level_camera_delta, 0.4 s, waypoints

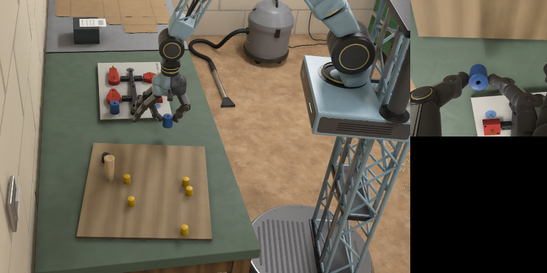R -36 1084 1512, 0 100 0, -100 0 -3, 30, tips 0 -28 176, 30 110 167, 0 25 178, -30 111 167. Base. Camera 2031, 5 61 79, 100 -9 0

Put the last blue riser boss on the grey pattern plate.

R460500610500497500486t500503499i500500500m500495499r500500500
